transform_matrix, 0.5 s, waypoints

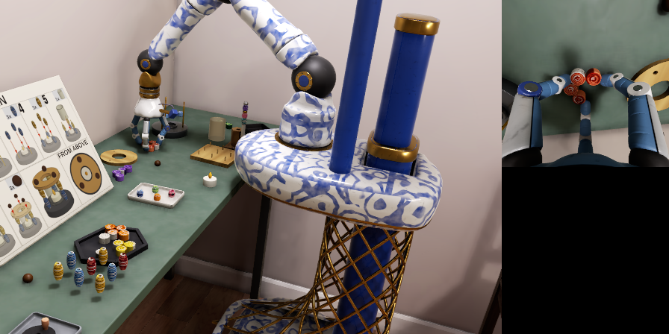R 551 -61 798, 0 -1 -100, 66 76 -1, 50, tips 0 -33 147, 28 17 146, -29 17 146. Base. Camera -180 1346 1405, 25 -89 -39, -95 -31 10
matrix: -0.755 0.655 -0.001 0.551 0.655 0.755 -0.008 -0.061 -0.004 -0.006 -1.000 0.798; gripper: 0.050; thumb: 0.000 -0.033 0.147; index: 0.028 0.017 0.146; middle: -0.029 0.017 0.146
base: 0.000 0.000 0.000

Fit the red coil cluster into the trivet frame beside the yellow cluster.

matrix: -0.755 0.655 -0.001 0.551 0.655 0.755 -0.008 -0.061 -0.004 -0.006 -1.000 0.809; gripper: 0.034; thumb: 0.000 -0.023 0.144; index: 0.018 0.010 0.143; middle: -0.019 0.011 0.143
